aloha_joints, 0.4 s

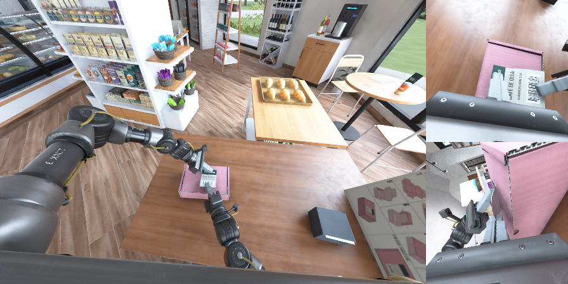R joints -7 4 -56 101 32 -11 -90, 431 49 100, 90 42 -16, -17 0 -99, 1. L joints 82 23 -124 88 -16 11 -114, 523 44 93, -1 -65 -76, -100 2 0, 0. Torso joints 839. Base. Camera 129 6 735, 68 4 -73, 6 -100 0
[1.433, 0.399, -2.170, 1.539, -0.280, 0.199, -1.989, 0.00, -0.113, 0.077, -0.975, 1.765, 0.552, -0.188, -1.577, 0.01, 0.839, 0.000, 0.000, 0.000]

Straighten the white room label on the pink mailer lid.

[1.428, 0.395, -2.171, 1.528, -0.279, 0.199, -1.991, 0.00, -0.164, 0.103, -1.002, 1.827, 0.564, -0.181, -1.609, 0.13, 0.839, 0.000, 0.000, 0.000]
